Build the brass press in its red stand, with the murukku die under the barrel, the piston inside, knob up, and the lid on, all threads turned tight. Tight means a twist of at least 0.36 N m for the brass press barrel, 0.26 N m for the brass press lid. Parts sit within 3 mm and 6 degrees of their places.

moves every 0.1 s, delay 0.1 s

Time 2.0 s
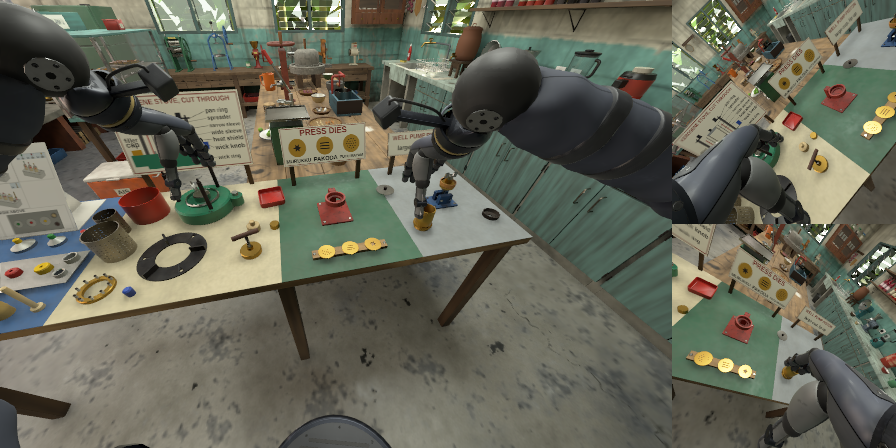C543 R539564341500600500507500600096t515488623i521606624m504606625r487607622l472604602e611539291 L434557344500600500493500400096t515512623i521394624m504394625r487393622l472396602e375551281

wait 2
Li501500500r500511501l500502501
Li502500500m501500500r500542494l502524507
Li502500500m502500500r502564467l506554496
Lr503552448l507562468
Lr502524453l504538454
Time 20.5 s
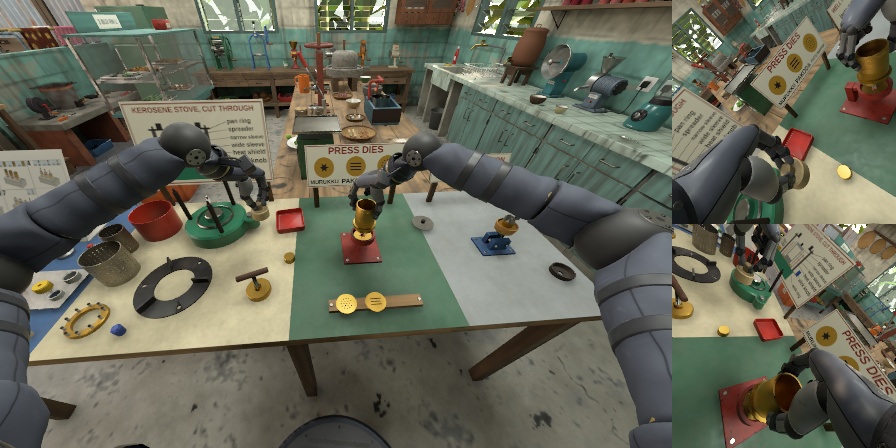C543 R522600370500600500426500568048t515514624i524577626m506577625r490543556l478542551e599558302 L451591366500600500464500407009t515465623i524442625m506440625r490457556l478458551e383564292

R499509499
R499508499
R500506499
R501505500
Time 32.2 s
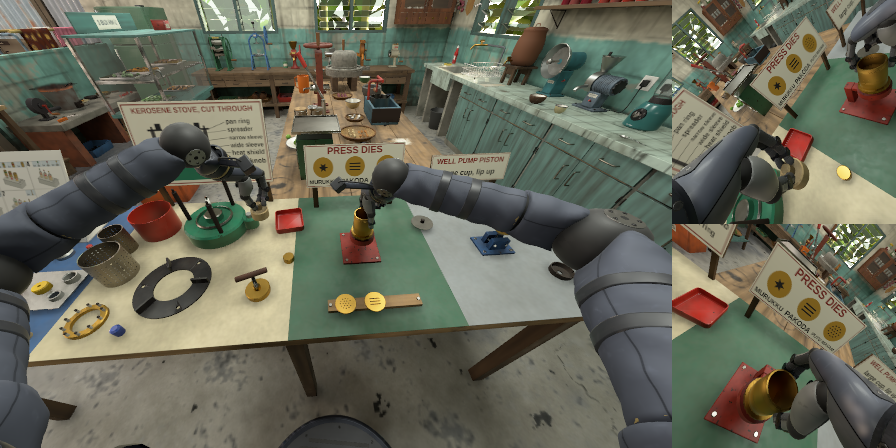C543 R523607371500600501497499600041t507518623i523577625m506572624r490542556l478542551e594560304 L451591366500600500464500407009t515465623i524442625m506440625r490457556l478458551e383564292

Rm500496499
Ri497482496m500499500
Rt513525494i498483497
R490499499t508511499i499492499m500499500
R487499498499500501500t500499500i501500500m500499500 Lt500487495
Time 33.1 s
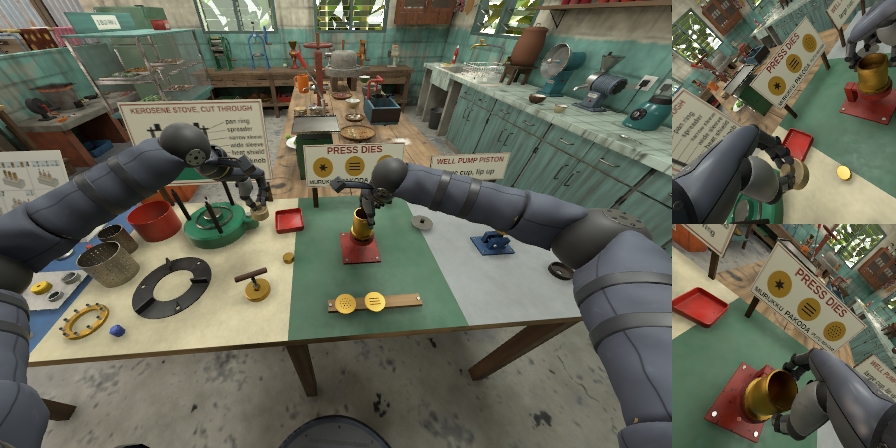C543 R523607371501600500497500600046t509515624i523580625m504572624r490543556l478542551e593560304 L451591366500600500464500407009t515466623i524442625m506440625r490457556l478458551e383564292

R495492498t506490500i501509500m502513500r500498506l501498505
R497482498t506492501i501505500m502514501r500499504l500499504
R504470496500498500500t502498501i501499500m502507501r500497504l501498504
R512461492m501500501r500498504l501499505 L501499500
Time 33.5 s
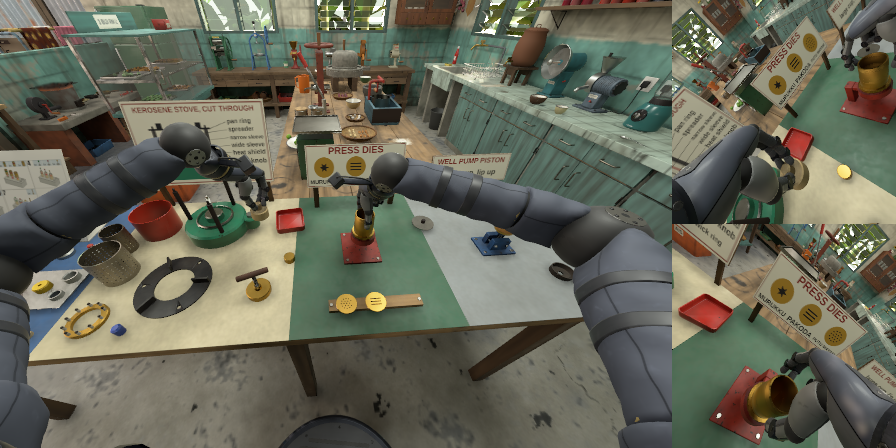C543 R522603370500600500494500600067t515505624i523589625m505586624r490541560l478540554e594559305 L451591366500600500464500407009t515466623i524442625m506440625r490457556l478458551e383564292

R526469484t499503500l501499504e525484486 L510497500
R541486474499499500500e540491475 L521495500
R551504469499498500500r500501502l500500501 L536493502
R553516468499498500500 L548490503
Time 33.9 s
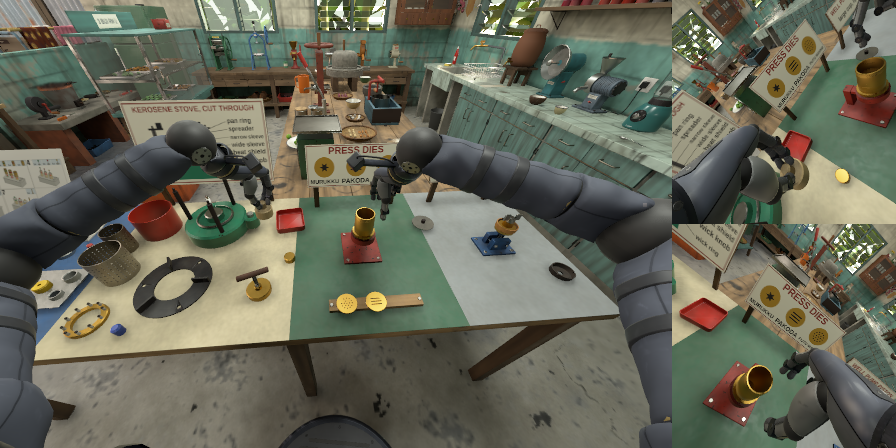C543 R533590363500600501492499600064t515507624i524586625m506587625r490539564l479539559e605553298 L455589366500600500464500407009t515466623i524442625m506440625r490457556l478458551e386564295

R551524469500498500500 L554489503
R549528470500498500500 L556489503e540490530
R546532471499498500500 L557490503
R543535472499498500500 L558491503
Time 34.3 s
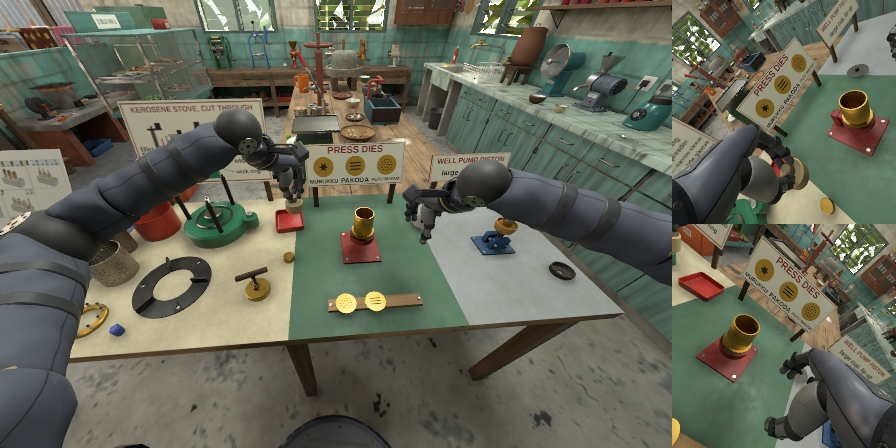C543 R555600350500600501489499599064t515507624i524586625m506586625r490540566l479539559e625558279 L478585368500600500464500407009t515466623i524442625m506440625r490457556l478458551e401561308

R533533478 L558493503
R521526487 L558495504
R509516494 L555499504t501486496
L552506504t501485495i499505498m499511495e546495510
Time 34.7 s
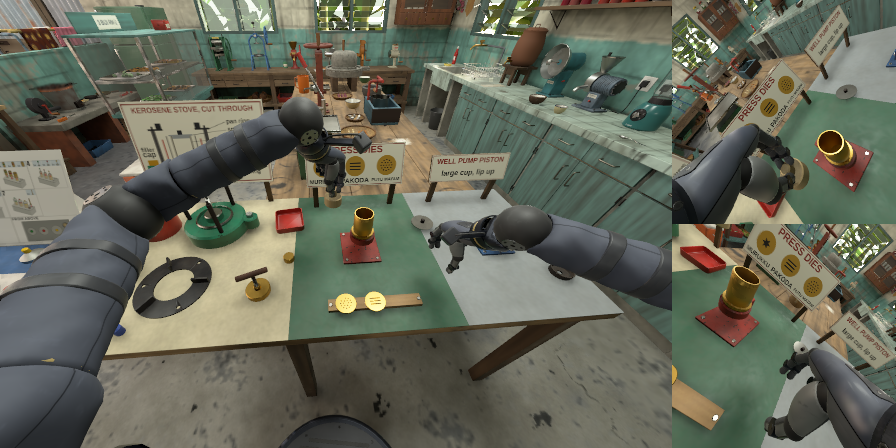C543 R569614340500600500487500599064t515507624i524586625m506586625r490540566l479539559e633563262 L503582369500600500464500407009t515466623i524442625m506440625r490457556l478458551e422558318

R500501500 L539512502t502482494i499507497m499512494
L522515501t502479493i498508497m499513494
R499500500 L509513500t501480492i498507497
Lt500487496i499503499m500510496
